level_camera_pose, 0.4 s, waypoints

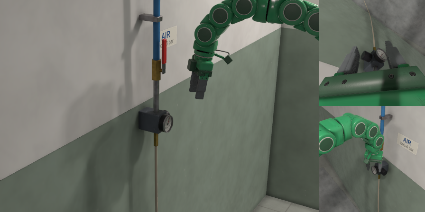R 134 623 1749, -15 99 -2, 24 2 -97, 60. Camera 1769, 0 36 93, 100 -1 0
R534656687485599498524502403060

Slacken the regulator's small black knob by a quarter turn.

R519661692471596493561513422060
